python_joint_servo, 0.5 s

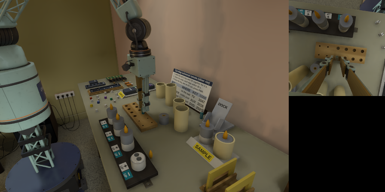R joints 42 50 104 0 26 -41, 605 -514 63, 0 0 -100, 2 100 0, 30. Torso joints 154. Base. Camera 324 -1138 430, 38 82 -42, 89 -44 -6
arm.servo_j([0.730, 0.873, 1.819, 0.003, 0.452, -0.717])
arm.gripper.move(0.030)
torso.move(0.154)
base.move(0.000, 0.000, 0.000)

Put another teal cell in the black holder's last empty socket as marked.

arm.servo_j([0.730, 0.873, 1.819, 0.004, 0.449, -0.717])
arm.gripper.move(0.011)
